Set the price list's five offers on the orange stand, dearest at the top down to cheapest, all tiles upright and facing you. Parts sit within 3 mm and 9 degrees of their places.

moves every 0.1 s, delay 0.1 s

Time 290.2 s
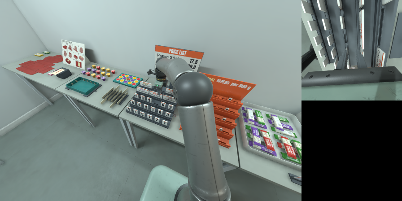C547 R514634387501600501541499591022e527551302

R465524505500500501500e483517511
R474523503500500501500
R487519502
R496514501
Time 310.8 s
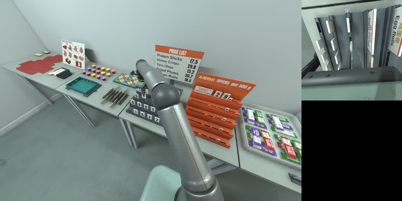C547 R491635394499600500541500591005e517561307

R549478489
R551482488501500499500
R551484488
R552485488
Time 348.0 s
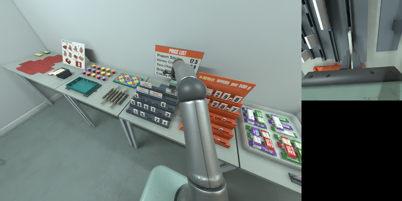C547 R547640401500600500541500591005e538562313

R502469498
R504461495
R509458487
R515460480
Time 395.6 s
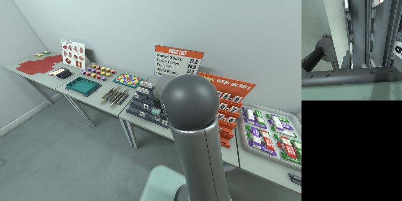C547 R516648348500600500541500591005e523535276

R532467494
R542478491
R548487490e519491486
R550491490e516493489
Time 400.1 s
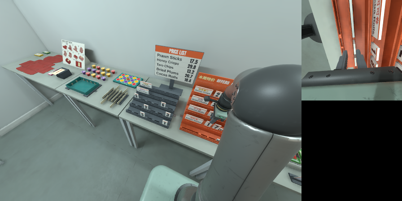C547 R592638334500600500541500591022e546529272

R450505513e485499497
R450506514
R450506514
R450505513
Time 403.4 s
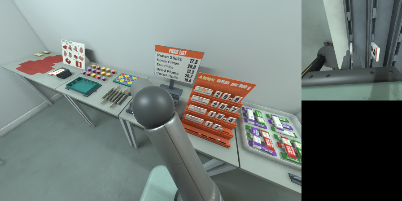C547 R489651360500600500541500591005e507546284

R539478489e520480485
R546487486e524481487
R550491486e525483488
R551493486e524485489
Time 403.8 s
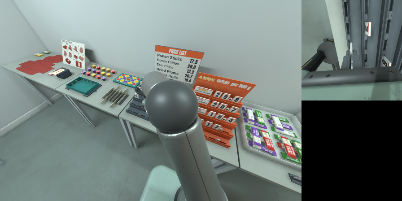C547 R505644355500600500541500591005e517538278

R550494486e523487489
R550494486e523488489
R550493486e522489490
R550493486
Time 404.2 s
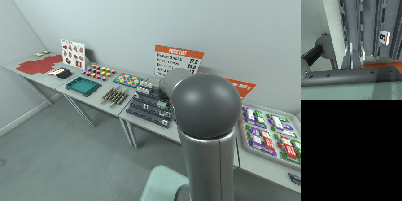C547 R531641348500600500541500591005e527532273

R550494486
R550494486
R550494485
R550493486
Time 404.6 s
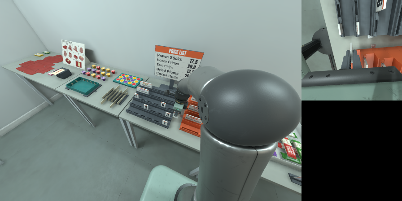C547 R550638343500600500541500591005e537529269

R550493486
R550493486e512498496
R550494486
R549494486
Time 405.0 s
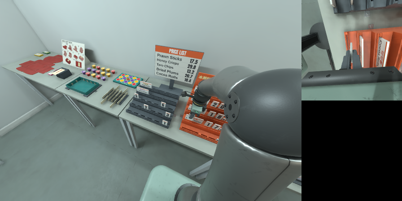C547 R572635337500600500541500591005e543527267

R550493486
R550493486
R550494486
R550494486e511503510
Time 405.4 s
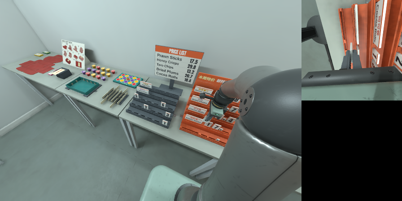C547 R594632331500600500541500591005e549528268

R550493486e511505512
R548500486
R546511487
R536521490
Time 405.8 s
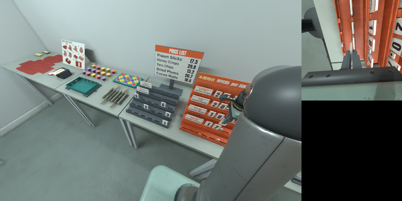C547 R616631325500600500541500591005e556531275

R520528495
R508527498
R502520499
R500511499
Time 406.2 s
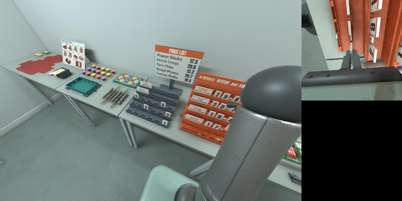C547 R624643322500600500541500591005e561535282

R500504500
hold
hold
hold
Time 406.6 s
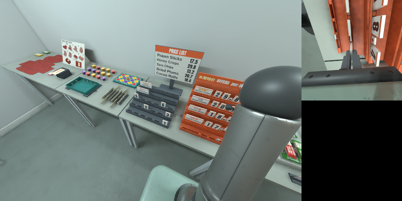C547 R624645322500600500541500591005e561535283

R500504500
R500509501500501500500
R500513501
R500514500e501505509
R500509500e499503507
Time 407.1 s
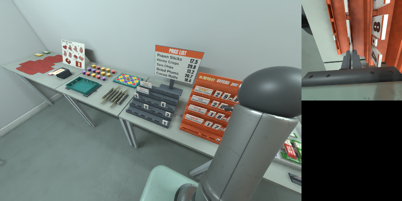C547 R624650323500600500542500591005e562537286

hold
hold
hold
R500500500500500500517
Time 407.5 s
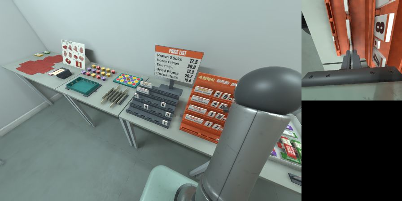C547 R624650323500600500541500591005e562537286

hold
hold
hold
R499494500
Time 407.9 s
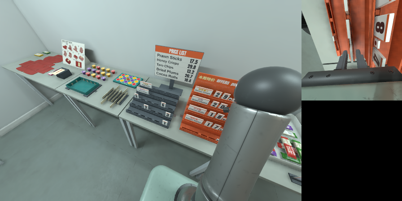C547 R624650322500600500541500591022e562537286

R498483501
R491474506
R479471514501500501500
R468473521501500502500
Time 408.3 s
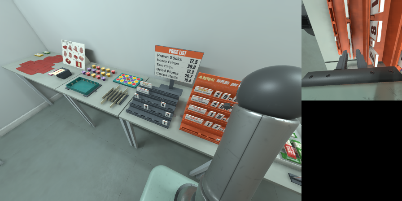C547 R620641326500600501541499591022e558533281

R461478525501500503500
R457484528501500504500e484496494
R456488529501500504500e484499497
R455491530502499504500e487499499
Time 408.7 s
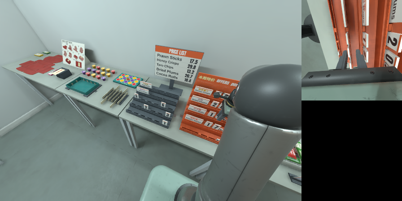C547 R601632337495600502542500591022e551531277

R455492529502500504500e488500500
R455493529502500504500
R455495530502500504500
R455496530502500504500
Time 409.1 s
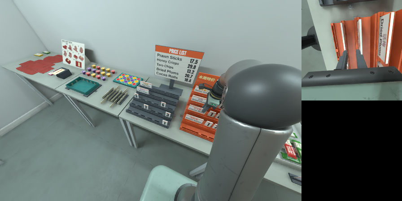C547 R581629350489599505541500591022e546531278

R455496530502500505500
R455496529502500505500e487506510
R455497529502500504500
R454498530502500504500
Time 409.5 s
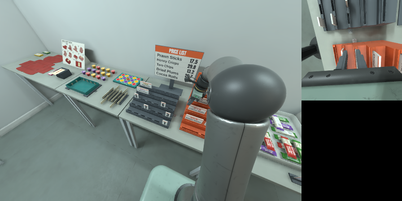C547 R561628363483598508541500591022e540534282

R455498530502500505500
R455499529502500505500
R455499529503500505500e486510514
R455499530503500504500
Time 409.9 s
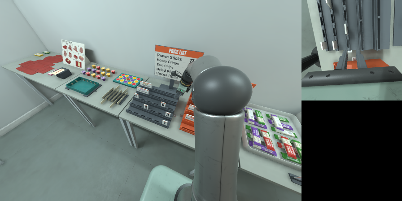C547 R541627376476597511541500591022e535538288

R454500530502500504500
R455502530502500505500
R455502530502500504500
R455503530502500504500e485519518
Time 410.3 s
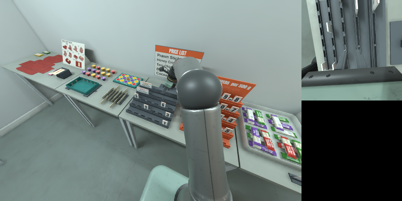C547 R521628389471595513541500591022e529545296

R454505529503499504500e484521519
R456507529503500504500e486523520
R456509529502500504500e487527521
R457513529502500504500e487530522
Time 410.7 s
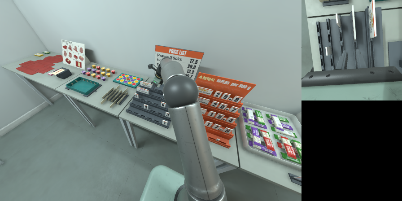C547 R501630402465592516541500591022e523556305

R459518527502500503500
R466523522501500502500
R477528516501500502500
R489526509
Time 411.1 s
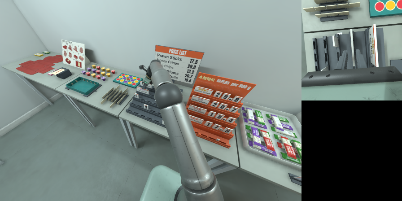C547 R486640412462591517541500591022e518570313

R497518503
R499510500
R500504500
hold
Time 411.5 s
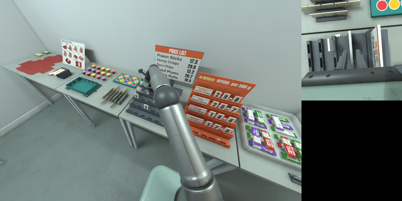C547 R485646412462591517541500591022e518572315

hold
R500500500500500500478
hold
hold
hold
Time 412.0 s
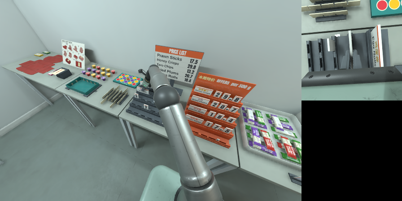C547 R485646413461591517541500591005e518572315

R500498500
R500490500
R501479499
R506469494
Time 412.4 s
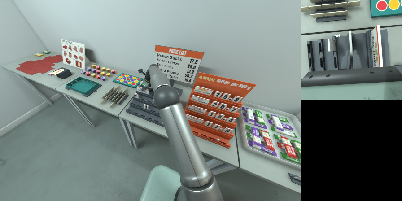C547 R485643412461591517541500591005e518570314

R513465488
R523469478e506466477
R532477470
R536485465
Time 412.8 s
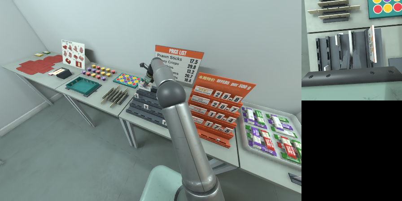C547 R493630405461591518541500591005e522556305

R538491464
R538496464
R538498463
R538501464e514478474
